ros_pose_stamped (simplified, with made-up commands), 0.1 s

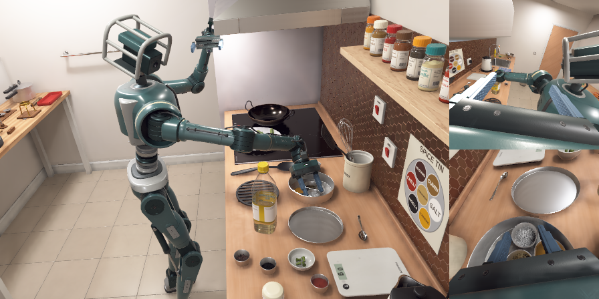R 573 -453 947, -1 -76 -65, -100 1 0, 55. L 331 65 1447, -37 -93 -7, -93 38 -1, 110. Base. Camera -41 -1429 1805, 23 84 -49, 95 -31 -9
right_pose: {position: {x: 0.5727, y: -0.4532, z: 0.9472}, orientation: {x: 0.639, y: -0.648, z: 0.293, w: 0.295}}
right_gripper: {position: 0.0554}
left_pose: {position: {x: 0.3307, y: 0.0650, z: 1.4469}, orientation: {x: 0.405, y: -0.608, z: 0.386, w: 0.563}}
left_gripper: {position: 0.1100}
base: {forward: 0.0000, left: 0.0000, turn_left: 0.000}

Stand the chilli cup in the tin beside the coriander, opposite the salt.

right_pose: {position: {x: 0.5720, y: -0.4524, z: 0.9592}, orientation: {x: 0.639, y: -0.647, z: 0.293, w: 0.295}}
left_pose: {position: {x: 0.3306, y: 0.0651, z: 1.4467}, orientation: {x: 0.405, y: -0.608, z: 0.386, w: 0.563}}
